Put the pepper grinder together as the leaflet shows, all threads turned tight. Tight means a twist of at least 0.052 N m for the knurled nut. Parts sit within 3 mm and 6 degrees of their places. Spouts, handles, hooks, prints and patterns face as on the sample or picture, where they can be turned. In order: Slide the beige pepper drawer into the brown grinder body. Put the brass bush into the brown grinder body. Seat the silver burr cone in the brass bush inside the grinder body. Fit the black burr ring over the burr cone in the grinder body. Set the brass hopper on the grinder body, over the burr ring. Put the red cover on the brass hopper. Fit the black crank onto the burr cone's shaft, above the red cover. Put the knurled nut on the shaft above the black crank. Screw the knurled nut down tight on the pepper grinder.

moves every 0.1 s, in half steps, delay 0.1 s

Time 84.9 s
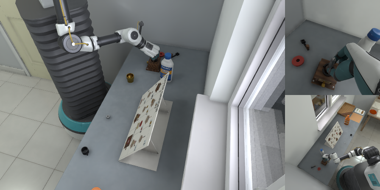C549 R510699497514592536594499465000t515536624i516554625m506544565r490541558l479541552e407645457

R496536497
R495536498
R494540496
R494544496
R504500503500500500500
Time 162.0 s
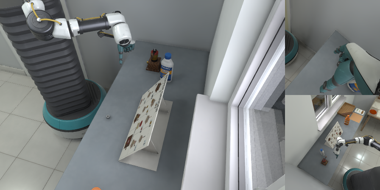C549 R466675470490600500516502599072t515488623i516605624m506543575r490540566l478539559e394609434

B505512484
B502505493
hold
hold
hold
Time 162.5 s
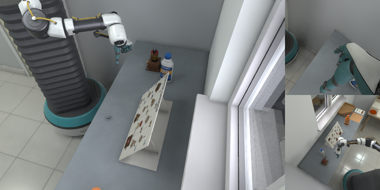C549 R463675469490600501520501598072t515488623i516605624m506543575r490540566l478539559e389609437

hold
hold
hold
hold
hold
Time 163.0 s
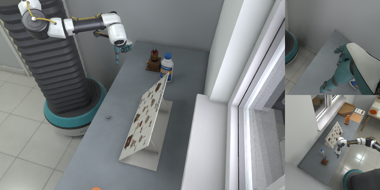C549 R463675469490600500520502598072t515488623i516605624m506543575r490540566l478539559e389609437

hold
hold
hold
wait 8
R497500500497508500500t500505501i500496501
R498504497496516501500t500516502i500483502
